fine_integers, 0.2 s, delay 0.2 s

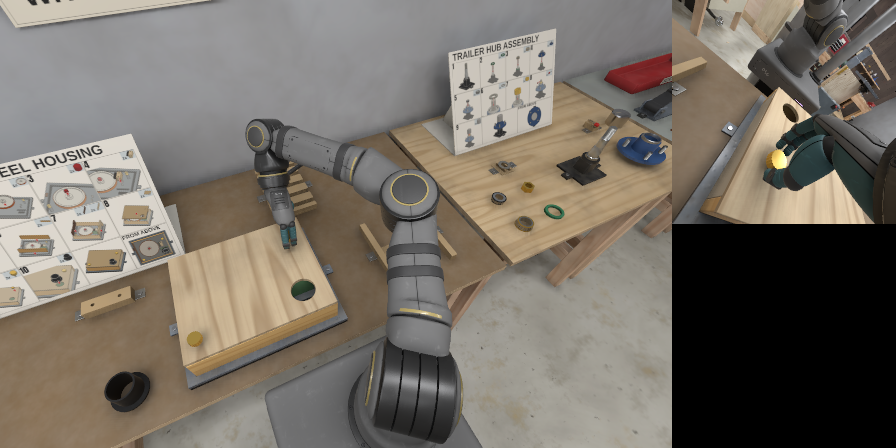R 449 40 906, 0 0 -100, -97 22 0, 30, tips 13 18 105, 18 61 106, 3 60 105. Base. Camera 9 127 1483, 57 -26 -78, -41 -91 0
44910,3994,90618,-19579,24566,37,3001,1275,1777,10461,1818,6059,10565,348,6017,10492,0,0,0

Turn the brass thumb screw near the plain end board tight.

44929,4027,90562,-19234,24859,37,672,1275,2377,10461,1817,5305,10569,349,5412,10534,-2,-15,-1
